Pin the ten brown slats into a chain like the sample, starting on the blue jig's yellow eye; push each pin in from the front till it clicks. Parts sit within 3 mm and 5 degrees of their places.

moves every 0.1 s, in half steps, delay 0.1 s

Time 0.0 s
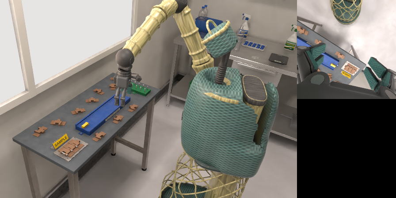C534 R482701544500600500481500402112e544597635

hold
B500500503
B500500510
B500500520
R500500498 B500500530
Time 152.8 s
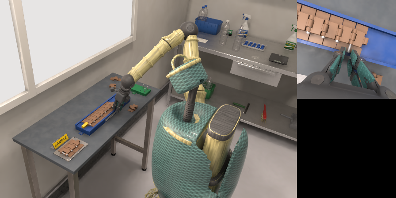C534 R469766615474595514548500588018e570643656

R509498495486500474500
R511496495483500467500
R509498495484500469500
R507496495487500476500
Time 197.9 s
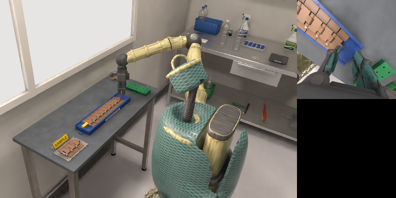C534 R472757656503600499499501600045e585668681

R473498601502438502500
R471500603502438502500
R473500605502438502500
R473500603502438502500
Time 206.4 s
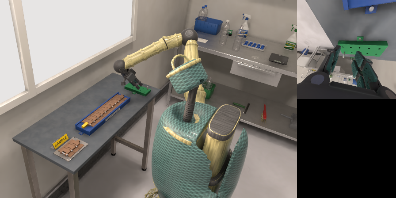C534 R500754674555573540440501580044e576659674

R560494547527528455500e432468456
R554498544522524461500e420462440
R547496535519520464500e413458429
R533494523514516474500e427472443
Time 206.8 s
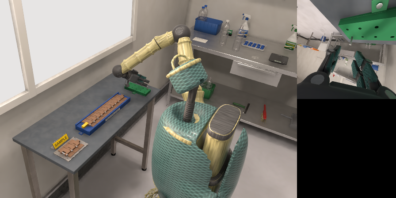C534 R513752685581545537458501591044e561651662

R520496515509510483500e451486463
R511500510e474494482
Re491498493
hold
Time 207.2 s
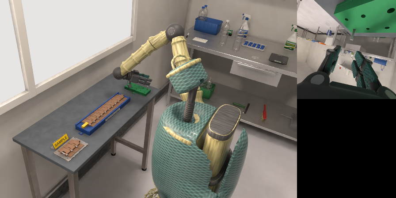C534 R517752688588534534464501593044e550647654

hold
R500518500500500500478e476500486
R500536498e453498473
R499536496e453500475
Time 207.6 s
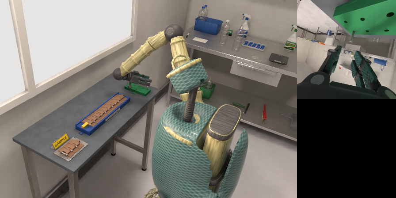C534 R517755688588534534464501593030e548646652

R498526498e464502481
R502518500e472500482
R500512500500500500478e479498481
Re488498486
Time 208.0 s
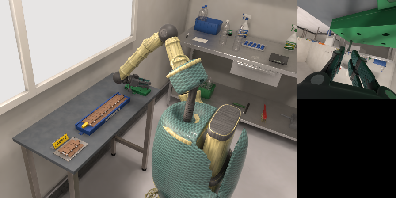C534 R517760687588533534464501593022e539646647

hold
hold
R500496500
R500476498e503482480
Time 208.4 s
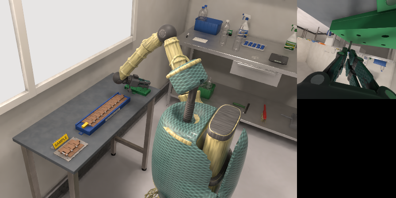C534 R517760687588533534464501593008e537646645

R500452498e498462447
R497438490499502506500e514456445
R491442478496508514500e541462470
R485468465490516527500
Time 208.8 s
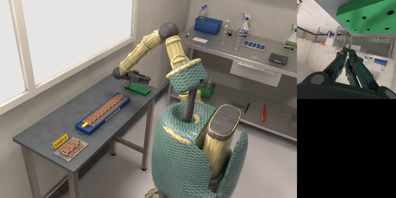C534 R516750686587536532465500594008e539640637

R481496451488524541500
R474508440487528549500
R473512435489530551500
R473516437493530551500e594498536
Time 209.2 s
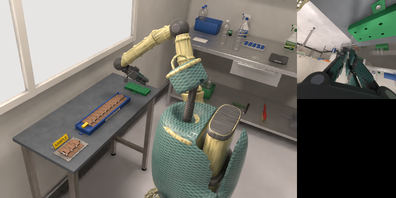C534 R512749676578560516480500598008e554634638

R472516439495530550500
R473514437497530550500
R471512435500530553500
R471512435502530555500e613512530
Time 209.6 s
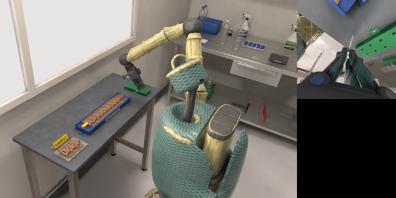C534 R505752661548588499504499600008e573633643

R471514435506532555500e627538561
R474516442509530552500e616552565
R472516443509528548500e598558565
R472518445512526544500e572558559
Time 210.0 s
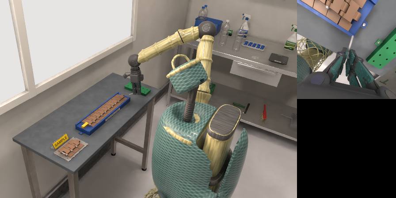C534 R499755650514599498524499597008e596639652

R473526452514524542500e543540541
R473534460513520536500e513522522
R475538466510518530500e490510513
R479534475509514522500e480506509
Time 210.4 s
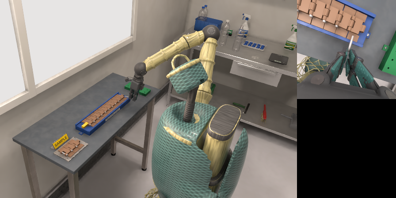C534 R493761639482598509543499590008e605647660

R488524484506508513500e482504510
R495514493503504507500e491506507
Re497504504
R498502498500500502500
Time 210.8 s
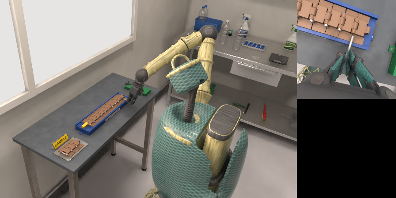C534 R490766636474595515548500588008e602647662

hold
hold
R498500500
R494502499e494512515
R492504501e494522525
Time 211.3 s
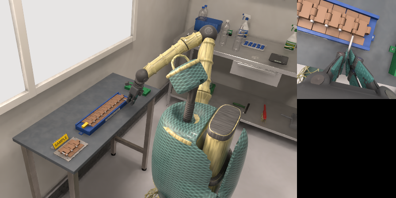C534 R490766636473595514548500588008e602648662

R492502503e497524524
R491500505e499524522
R489498505e497522522
Re496516516
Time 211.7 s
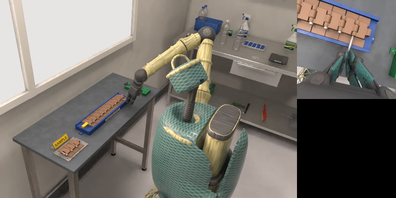C534 R488766636473595514548500588008e601653667

hold
hold
hold
R498500500
